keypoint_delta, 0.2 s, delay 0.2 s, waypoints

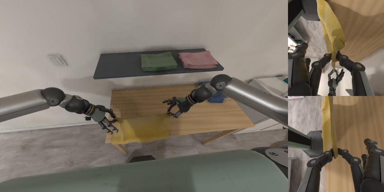R 165 556 295, -56 83 -4, -9 -1 100, 0, tips 0 -9 145, 23 78 145, 0 7 148, -23 78 145. L -183 556 253, 57 82 6, -10 0 99, 0, tips 0 7 144, 23 -78 145, 0 -5 148, -23 -78 145. Base. Head -6 52. Camera 766, 0 79 61, 100 0 0

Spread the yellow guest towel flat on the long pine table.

R499540532498498496498499496t500527484i500500500m500459471r500500500 L496539532501499499501498499t500475486i500500500m500541470r500500500 B499500500 E500499
